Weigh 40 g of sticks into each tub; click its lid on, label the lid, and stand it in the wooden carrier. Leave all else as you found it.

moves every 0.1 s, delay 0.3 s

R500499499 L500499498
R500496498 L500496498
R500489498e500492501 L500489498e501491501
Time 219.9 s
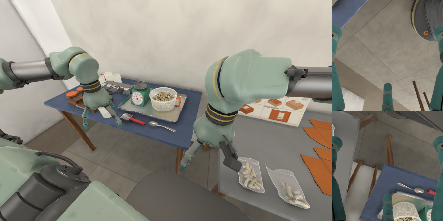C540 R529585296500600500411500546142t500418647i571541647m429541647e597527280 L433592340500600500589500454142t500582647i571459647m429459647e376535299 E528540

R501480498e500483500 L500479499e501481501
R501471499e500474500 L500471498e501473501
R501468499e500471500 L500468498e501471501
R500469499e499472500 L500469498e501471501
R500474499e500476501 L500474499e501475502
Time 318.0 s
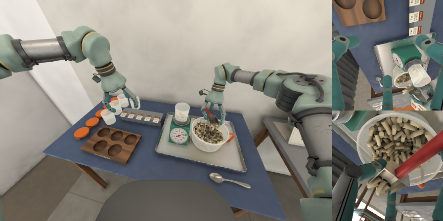C540 R558610361481593468598519496088t500489647i567541645m446541645e593546315 L453580351515598511487491599096t500556647i548472647m451472647e392524298 E500540

R520495494499550502500
R520495492499550503500e542508465
R521495490498550504500e540507462
R519496489498546504500
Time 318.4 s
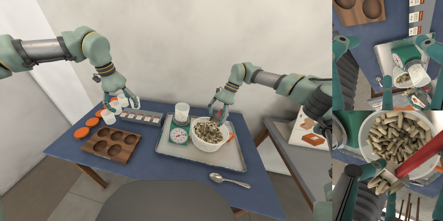C540 R564607361466592483579519442088t500489647i567541645m446542645e608547306 L453580351515598510487491599096t500556647i548472647m451472647e392524298 E500540

R512496492499532503500
hold
R500498499
hold
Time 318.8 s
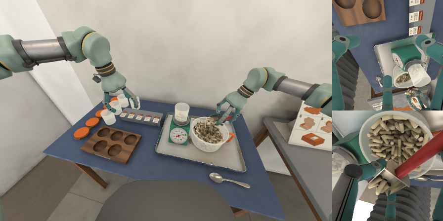C540 R571606359458591504535520408088t500489647i567541645m446541645e622550293 L453580351515598510487491599096t500556647i548472647m451472647e391525298 E500540

hold
hold
R500498498
R500498498500501500500
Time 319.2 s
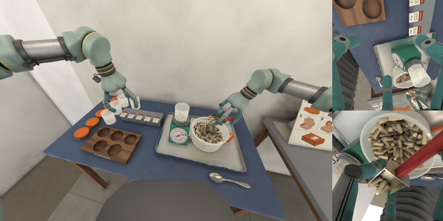C540 R571606359457590507527520406088t500489647i567541645m446542645e625550290 L453580352515598510487491599096t500556647i548472647m451472647e392525298 E500540

hold
hold
hold
hold
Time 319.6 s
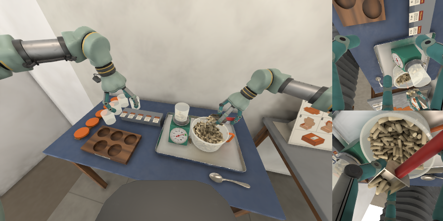C540 R571606359457590507527520406088t500489647i567541645m446542645e625550290 L453580351515598510487491599096t500556647i548472647m451472647e392525298 E500540

hold
hold
hold
hold
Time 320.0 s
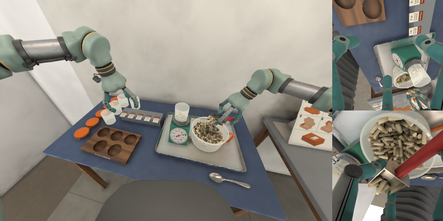C540 R571606359457590507526520406088t500489647i567541645m446542645e625550289 L453580351515598510487491599096t500556647i548472647m451472647e392525298 E500540

hold
hold
hold
hold
